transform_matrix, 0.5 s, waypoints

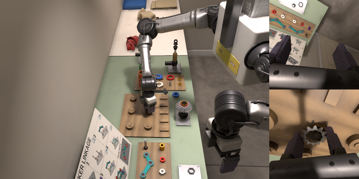R 436 -128 39, 0 0 -100, -23 97 0, 52. L 371 498 433, 0 0 -100, 0 100 0, 94. Base. Camera 651 876 1040, -11 -76 -64, -98 19 -6
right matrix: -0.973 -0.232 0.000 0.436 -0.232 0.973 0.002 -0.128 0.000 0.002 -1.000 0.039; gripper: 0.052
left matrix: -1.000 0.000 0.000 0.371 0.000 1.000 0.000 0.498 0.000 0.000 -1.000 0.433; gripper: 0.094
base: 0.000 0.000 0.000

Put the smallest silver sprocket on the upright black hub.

right matrix: -0.969 -0.244 -0.039 0.393 -0.244 0.970 -0.013 -0.104 0.041 -0.004 -0.999 0.116; gripper: 0.041
left matrix: -1.000 0.000 0.000 0.371 0.000 1.000 0.000 0.499 0.000 0.000 -1.000 0.433
